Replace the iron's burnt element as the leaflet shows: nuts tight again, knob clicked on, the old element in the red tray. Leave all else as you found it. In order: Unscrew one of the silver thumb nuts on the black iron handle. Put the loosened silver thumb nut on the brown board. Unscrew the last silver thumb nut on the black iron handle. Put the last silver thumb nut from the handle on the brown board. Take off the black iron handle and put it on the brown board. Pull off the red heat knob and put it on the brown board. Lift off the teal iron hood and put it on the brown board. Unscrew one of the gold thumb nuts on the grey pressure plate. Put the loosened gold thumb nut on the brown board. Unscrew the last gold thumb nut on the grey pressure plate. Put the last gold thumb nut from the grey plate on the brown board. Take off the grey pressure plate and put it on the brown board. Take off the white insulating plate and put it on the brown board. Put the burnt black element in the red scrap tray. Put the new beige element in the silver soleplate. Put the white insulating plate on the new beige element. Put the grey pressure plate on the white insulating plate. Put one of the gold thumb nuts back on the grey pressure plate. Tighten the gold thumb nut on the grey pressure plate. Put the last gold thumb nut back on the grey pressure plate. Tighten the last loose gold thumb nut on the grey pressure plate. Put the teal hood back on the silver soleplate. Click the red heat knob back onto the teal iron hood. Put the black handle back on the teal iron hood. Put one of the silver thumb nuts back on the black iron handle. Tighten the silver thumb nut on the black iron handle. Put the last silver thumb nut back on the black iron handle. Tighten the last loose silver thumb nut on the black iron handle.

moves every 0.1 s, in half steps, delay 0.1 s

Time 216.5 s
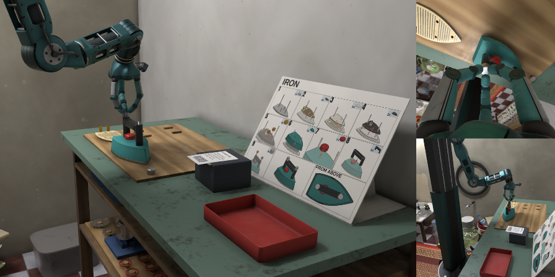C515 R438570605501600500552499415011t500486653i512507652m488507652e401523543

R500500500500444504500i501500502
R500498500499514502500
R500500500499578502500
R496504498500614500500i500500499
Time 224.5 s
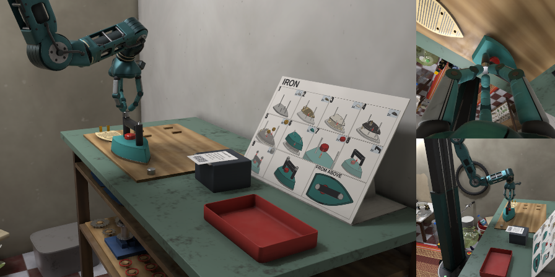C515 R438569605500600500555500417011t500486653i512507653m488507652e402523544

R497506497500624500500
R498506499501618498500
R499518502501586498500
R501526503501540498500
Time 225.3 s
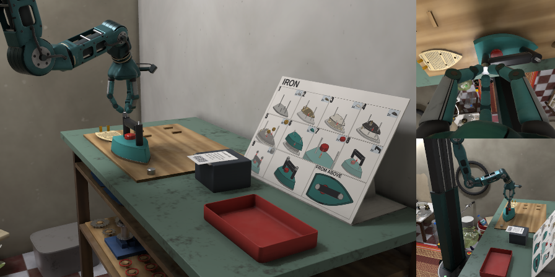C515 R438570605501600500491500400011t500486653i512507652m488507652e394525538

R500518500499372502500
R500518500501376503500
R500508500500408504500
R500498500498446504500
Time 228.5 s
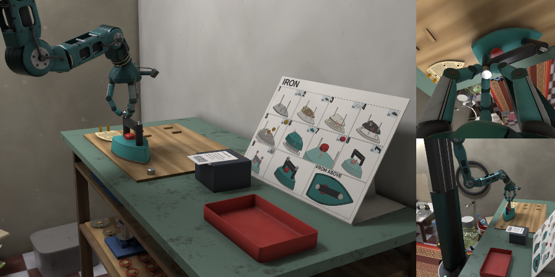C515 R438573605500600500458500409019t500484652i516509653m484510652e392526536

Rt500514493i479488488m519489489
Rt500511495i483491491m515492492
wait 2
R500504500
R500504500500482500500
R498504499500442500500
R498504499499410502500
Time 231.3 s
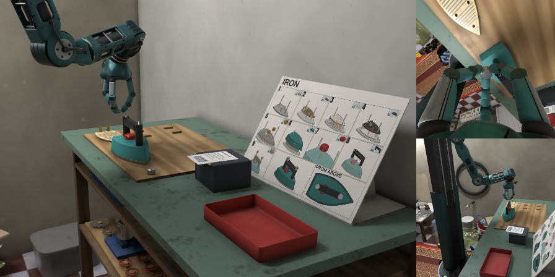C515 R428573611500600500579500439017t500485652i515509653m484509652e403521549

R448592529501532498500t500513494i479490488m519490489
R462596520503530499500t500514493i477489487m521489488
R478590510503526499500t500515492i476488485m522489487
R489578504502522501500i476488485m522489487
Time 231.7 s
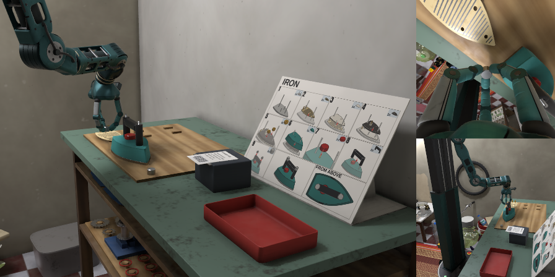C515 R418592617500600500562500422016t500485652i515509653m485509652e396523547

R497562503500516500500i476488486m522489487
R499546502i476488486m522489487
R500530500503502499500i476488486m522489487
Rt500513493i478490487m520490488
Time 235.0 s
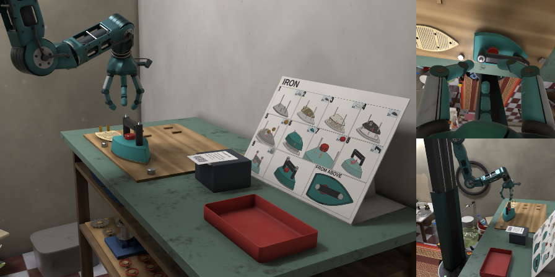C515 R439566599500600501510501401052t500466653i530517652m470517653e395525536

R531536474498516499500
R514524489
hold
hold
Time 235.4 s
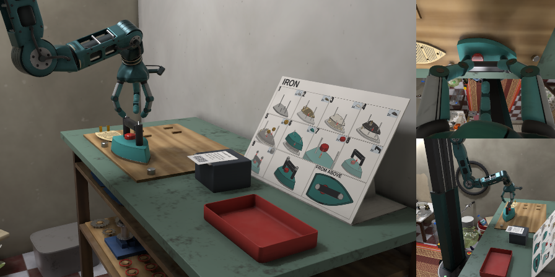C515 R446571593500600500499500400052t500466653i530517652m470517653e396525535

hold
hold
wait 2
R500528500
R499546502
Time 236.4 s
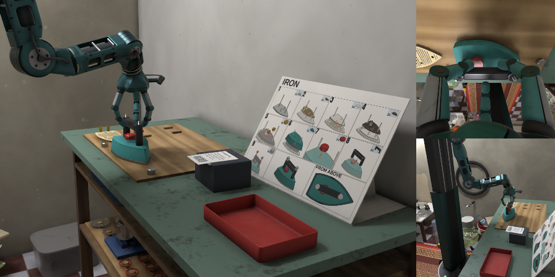C515 R446578594500600500499500400052t500466653i530517652m470517653e395526534

hold
hold
Rt500506500i495497500m505497500
Rt500511500i490494500m510494500
Rt500503499i496498499m505497499
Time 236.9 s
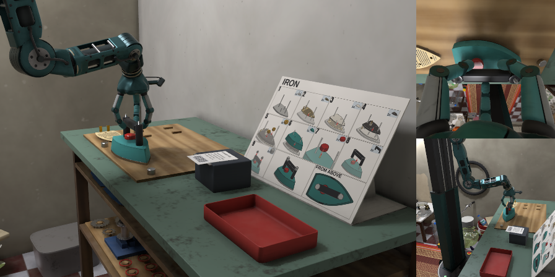C515 R446579594500600500499500400050t500467653i529517652m471517653e395526534

Rt500508497i490494496m511494496
Rt500503500i497498500m503498500
Rt500504499i496498499m505497498
Rt500507497i490494496m512493495
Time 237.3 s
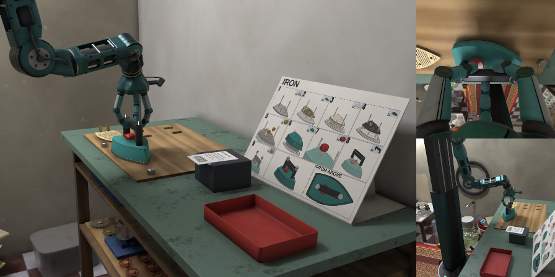C515 R446579594500600500499500400033t500476652i521512652m478513653e395526534

Rt500513494i483490491m519489490
hold
Ri487492493
hold
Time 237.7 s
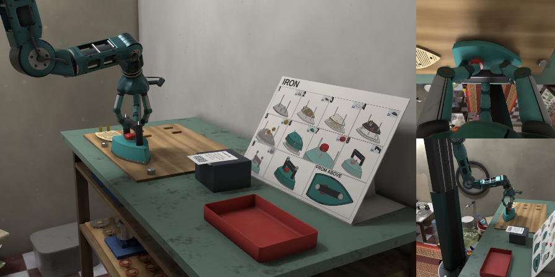C515 R446579594500600500499500400026t500480650i516510650m478513652e395526534

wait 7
R498492499
R498468499
R498446499
R500432500
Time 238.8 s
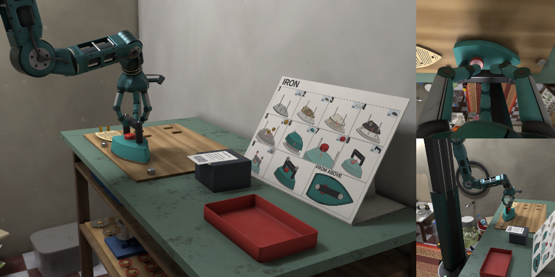C515 R446576594500600500499500400026t500481650i516509650m478513652e395526534

R500432500
R502442501
R500462500t500507497
hold
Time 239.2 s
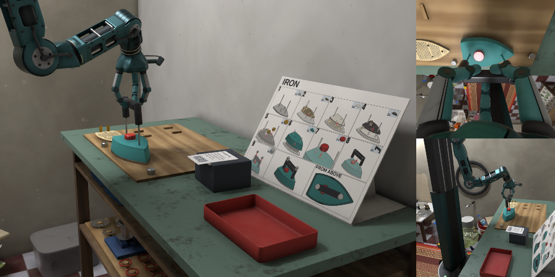C515 R446562594500600500499500400025t500481649i516509649m478513652e397525536

hold
hold
R521490483499504502500
R543478462499506502500
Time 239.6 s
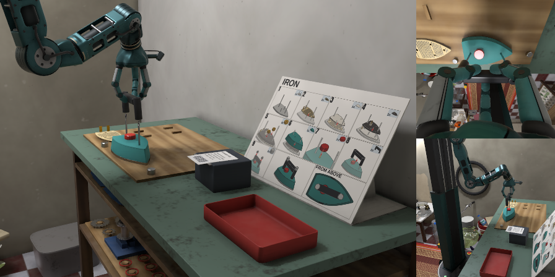C515 R446559594500600500499500400025t500481649i516509649m477513652e397525536

R565488442499508502500
R575514430499508502500
R578534428499508502500
R573550430499508502500
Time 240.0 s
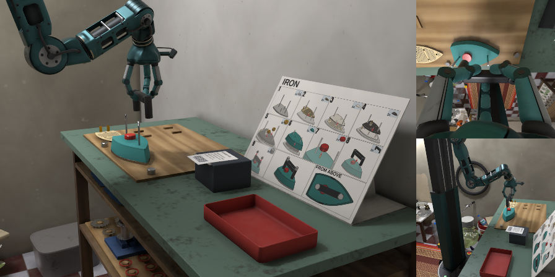C515 R457557583499600500494500400025t500481649i516509649m477513652e403524536

R561572442497508501500
R547590458498510499500
R528600475498508499500
R512600488498508499500
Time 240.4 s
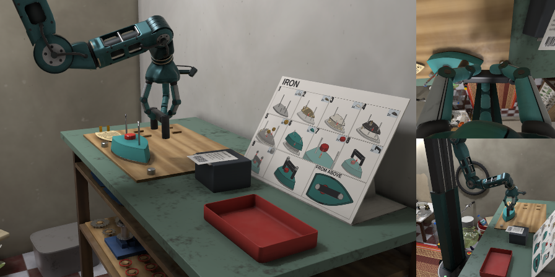C515 R470570571497600499488499401025t500481649i516509649m477513652e408523533

R503588497500506500500
R500572500500506500500
R499552502
R497538501
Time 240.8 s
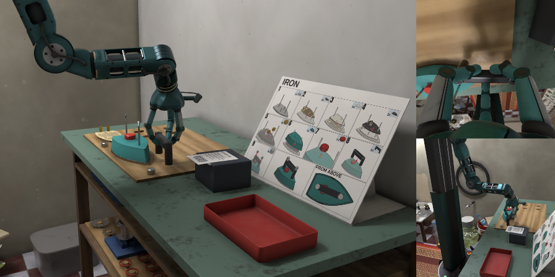C515 R472587569496600499483498401025t500482649i516509649m477513652e409523533

R497522501
hold
R500506500
hold
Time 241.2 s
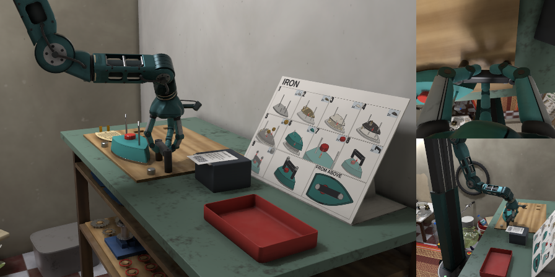C515 R472591569497600499482498402025t500482649i515509649m477513652e409523533

hold
Rt500501499i495497497m513492494
Rt500491502i506504501m501499498
Rt500484503i514508503m493504500
Rt500484503i515509503m492505500
Ri512507503m492505501
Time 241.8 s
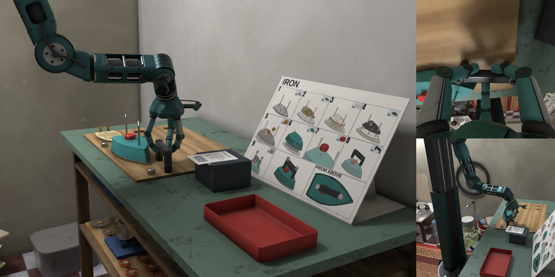C515 R472591569497600499482498402035t500473651i521512650m476514652e409523533

Rt500497501i505503501m496502501
Ri501501500m499500500
R500502500t500501500
R500482500
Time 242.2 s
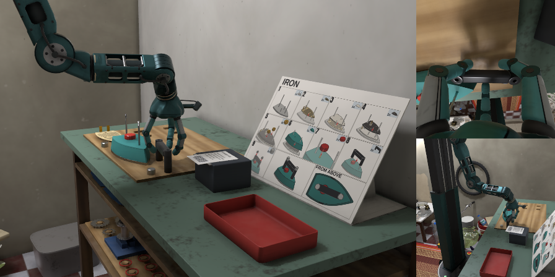C515 R472591569497600499482498402055t500464653i531518653m469518653e409523533

R499456502
R493430506
R483418514
R464426532501502498500
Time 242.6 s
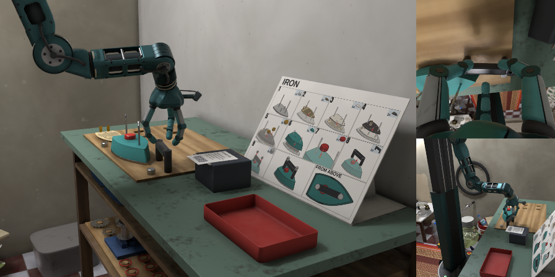C515 R472582570497600499482499402054t500465653i531518652m469518652e407523533

R447444551
R432470564
R424492571500500500500
R421508574
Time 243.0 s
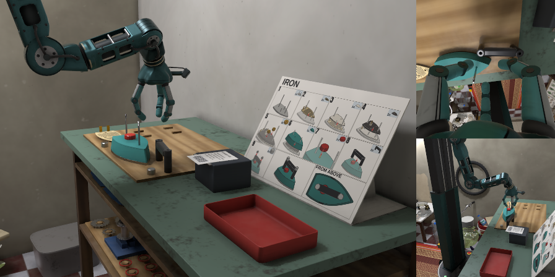C515 R462569579498600499482499402054t500465653i531518652m469518652e401524534

R424520571501502498500
R434540560
R445556550
R465564530503500499500
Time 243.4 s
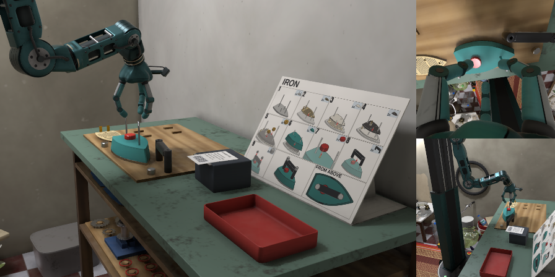C515 R445573595500600499481499402054t500465653i531518652m469518652e393526534

R482562516
R496542505
hold
hold
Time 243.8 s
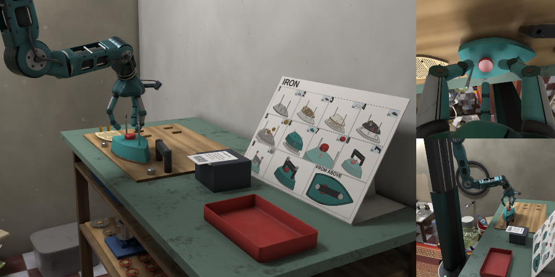C515 R441582598500600500481500402054t500465653i531518652m469518652e392526534

hold
R500506500
hold
hold
R500522500
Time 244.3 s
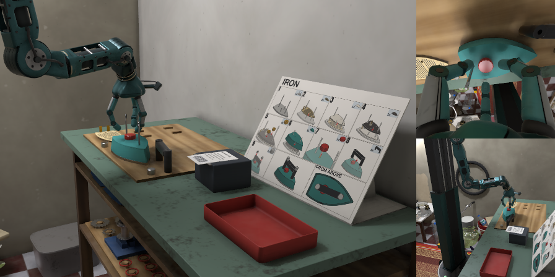C515 R442582598500600500481500402054t500465653i531518652m469518652e392526533

R498538499
R498542499
R498534499
R500522500
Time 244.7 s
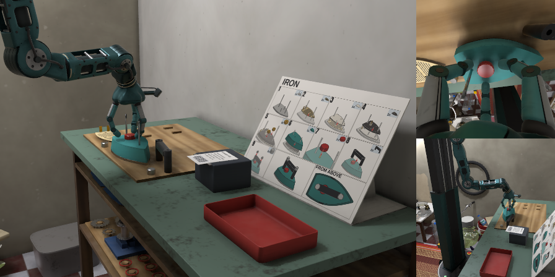C515 R441588598500600500481500402054t500465653i531518652m469518652e392526533

hold
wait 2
Rt500506500i496498500m504498500
hold
Rt500506500i496498500m504498500
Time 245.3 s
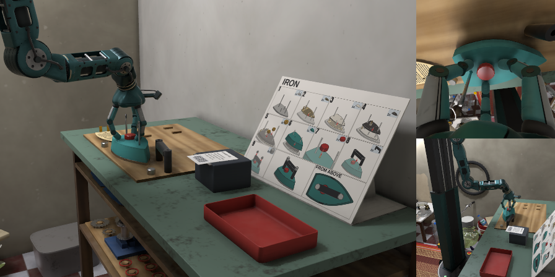C515 R441590598500600500481500402052t500466653i530517652m470517652e392526533

Rt500506500i496498500m504498500
Rt500505500i496498500m504498500
Rt500506500i496498500m504498500
Rt500503500i496498500m504498500
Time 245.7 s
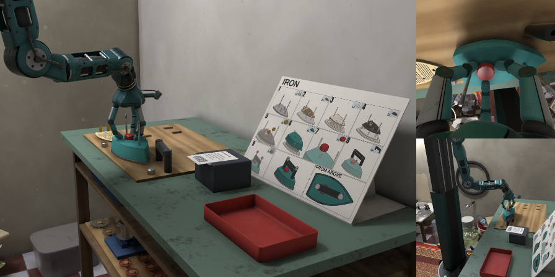C515 R441589598500600500481500402038t500475653i525514652m476514652e392526533

Rt500500499i496498500m504498500
Ri496498500m504498500
Rt500502499i499500500m499500500
Rt500514496i487492494m513493494
Rt500524489i474485484m526485484
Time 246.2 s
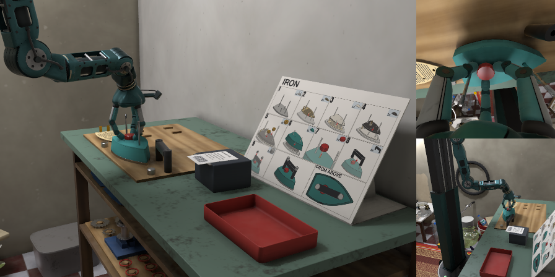C515 R441589598500600500481500402033t500475652i522513653m478513652e392526533

Rt500531483i465480475m534480475
hold
Rt500527485i469482478m530482479
Rt500521490i476486485m524486486
hold
hold
Rm524486486
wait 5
R498502499
R498498499
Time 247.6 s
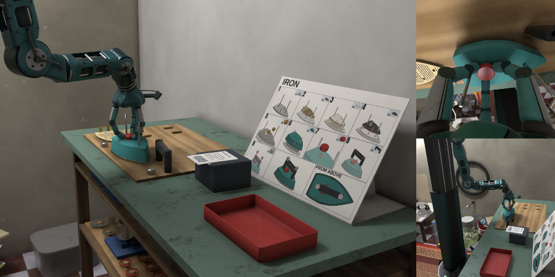C515 R441590598500600500481500402029t500478652i520512652m480512651e392526533

R498494499t500522489i474485484m525485485
R500490500t500525487i471483481m528483482
R498490499t500526486i470482480m530482480
R500492500t500521490i476485486m524486486
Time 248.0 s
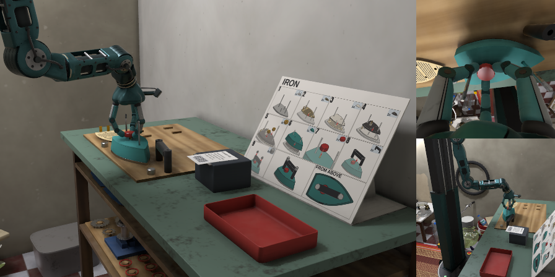C515 R441587598500600500481500402029t500478652i520512652m480511651e392526533

R500492500
R502492501m523486486
R500494500m523486486
hold
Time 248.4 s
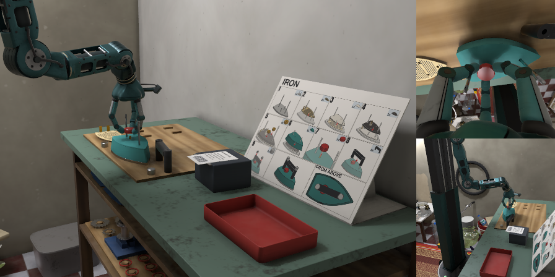C515 R441585598500600500481500402029t500478652i520512652m480511651e392526533

hold
hold
hold
R500470500
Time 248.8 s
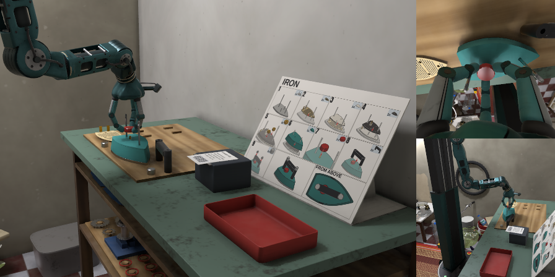C515 R441584598500600500481500402029t500478652i520512652m480511651e392526533

R499434502
R499414513500496500500t500522489i474484484m525485485
R496420529498492499500t500525487i471482481m528483482
R492460562498484499500t500528484i468481477m531481478
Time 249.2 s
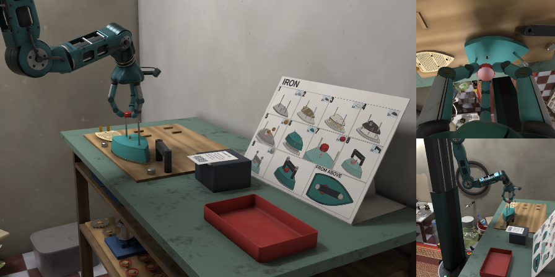C515 R441570599500600501483501402029t500478652i520512652m480511651e392526534

R488506591499478502500t500527486i469481479m530482480
R486536605499474502500t500521490i476485486m523486487
R488546602500474500500t500523488i473483482m526484483
R491572575502478501500t500526486i470481479m529482480
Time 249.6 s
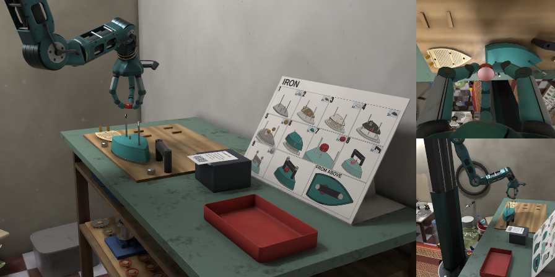C515 R439570618500600499498499400029t500478652i520512652m480511651e399523546

R495594541502484501500t500529484i467480476m532480477
R496606514i467480476m532480477
R498602504i467480476m532480477
R501590498503500499500i467480476m532480477
